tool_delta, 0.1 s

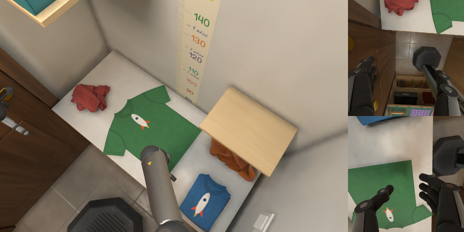R -55 1033 142, 0 100 1, -66 0 -75, 56, tips 0 -37 145, 23 37 146, 0 37 146, -23 37 146. L -611 809 284, 0 100 0, 79 0 -62, 126, tips 0 76 145, 23 -74 147, 0 -74 147, -23 -74 147. Base. Camera 1176, 1 94 35, 100 -1 0

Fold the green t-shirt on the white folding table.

R503498508500500493491t500504500i500495500m500495500r500495500 L500500500 B500500500
